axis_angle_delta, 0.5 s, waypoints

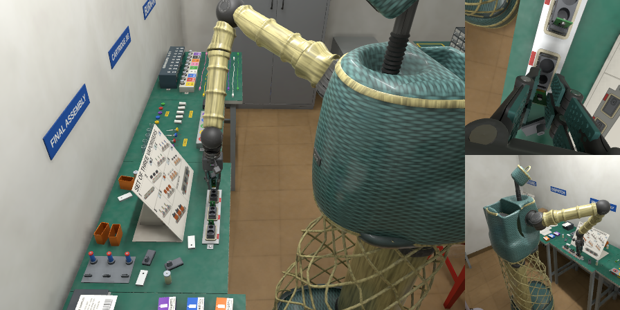R 485 -353 84, 0 0 -100, 99 -12 0, 19. Base. Camera 536 809 1104, -9 -79 -60, -99 11 0

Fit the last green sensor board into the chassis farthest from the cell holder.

position: 0.1 0.0 -0.4; rotation: -0.82 -0.57 0.07 0.1; gripper: 0.9
base: 0.0 0.0 0.0
